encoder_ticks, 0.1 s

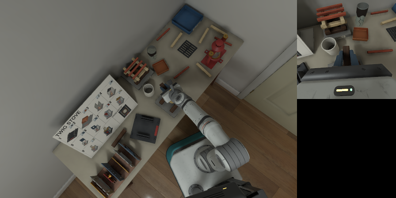R joints -5 -4 136 62 6 112, 527 61 100, 70 15 -70, 23 -97 1, 21. Torso joints 302. Camera 142 218 1340, 28 -4 -96, -42 -90 -9
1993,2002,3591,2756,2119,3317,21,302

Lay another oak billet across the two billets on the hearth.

1985,1961,3628,2706,2185,3317,13,302
